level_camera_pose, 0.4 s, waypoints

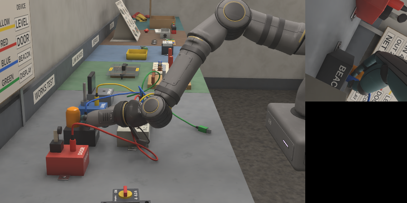R -169 370 1013, -49 33 81, -87 -12 -48, 1, tips 10 31 104, 14 50 105, 6 38 53. Base. Camera 1290, 0 29 96, 100 -1 0
R458592503451533581413488452001t500500500i500500500m500500500 B500500500

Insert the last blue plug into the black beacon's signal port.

R458593504452534581413489452000t510524489i503478490
